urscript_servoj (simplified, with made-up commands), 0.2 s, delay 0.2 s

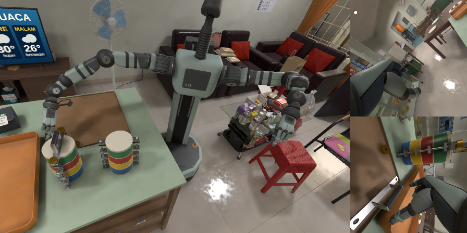R joints 122 66 -13 48 -29 -31 -89, 473 -701 83, 25 -43 -87, 86 50 0, 60, tips 12 -10 103, 12 88 104, 5 37 62, -8 34 55. L joints 139 72 64 105 49 -8 -73, 541 301 316, 32 -15 -94, -85 39 -35, 25, tips 12 -13 104, 13 -65 105, 5 -36 62, -8 -34 55. Torso joints 679. Base. Camera 1028 -146 810, -74 6 -67, -6 99 15
right: servoj([2.1349, 1.1554, -0.2302, 0.8356, -0.5049, -0.5330, -1.5516])
right: rq_move(66)
right: set_thumb([0.012, -0.010, 0.103])
right: set_index([0.012, 0.088, 0.104])
right: set_middle([0.005, 0.037, 0.062])
right: set_ring([-0.008, 0.034, 0.055])
left: servoj([2.4284, 1.2583, 1.1244, 1.8404, 0.8628, -0.1445, -1.2681])
left: rq_move(176)
left: set_thumb([0.012, -0.013, 0.104])
left: set_index([0.013, -0.065, 0.105])
left: set_middle([0.005, -0.036, 0.062])
left: set_ring([-0.008, -0.034, 0.055])
set_torso([0.679])
set_base([0.000, 0.000, 0.0000])

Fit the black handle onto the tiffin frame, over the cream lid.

right: servoj([1.9581, 1.1766, -0.0936, 0.7912, -0.5242, -0.5094, -1.5691])
right: set_index([0.012, 0.089, 0.104])
left: servoj([2.4287, 1.2595, 1.1244, 1.8408, 0.8630, -0.1447, -1.2686])
left: rq_move(177)
left: set_index([0.013, -0.066, 0.106])
set_base([0.000, 0.000, 0.0002])
